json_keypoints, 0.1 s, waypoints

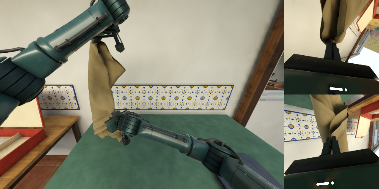R 548 158 1111, 72 57 -39, -66 74 -15, 7. L 600 204 1483, 72 64 -27, -69 70 -18, 3. Base. Head 0 22. Camera 122 0 1420, 93 0 -38, 0 -100 0
{"right": {"points": [461.4, 88.9, 1157.4, 557.2, 147.6, 1113.0, 539.3, 167.5, 1109.1]}, "left": {"points": [513.9, 128.0, 1515.5, 592.5, 212.4, 1480.6, 608.2, 196.4, 1484.7]}, "base": [0.0, 0.0, 0.000], "head": [0.002, 0.386]}

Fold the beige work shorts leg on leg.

{"right": {"points": [471.6, 42.6, 1178.1, 568.7, 99.2, 1133.8, 550.4, 119.2, 1127.9]}, "left": {"points": [519.8, 133.2, 1512.5, 606.2, 208.1, 1474.8, 618.9, 194.2, 1481.6]}, "base": [0.3, 0.3, 0.000], "head": [0.002, 0.389]}
